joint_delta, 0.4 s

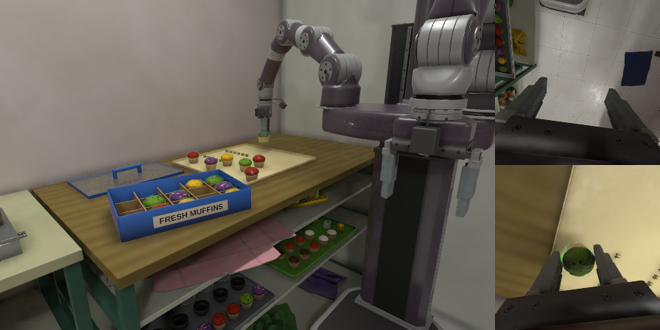R joints 110 51 9 81 0 38 -49, -106 -637 100, 0 0 -100, 88 48 0, 52. L joints -2 32 11 101 0 36 2, 465 175 173, 0 0 -100, 0 100 0, 94. Torso joints 745. Base. Camera 967 282 358, -69 -67 -28, -69 72 -2

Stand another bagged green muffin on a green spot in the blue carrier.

R391383540628500451609497 B500500500
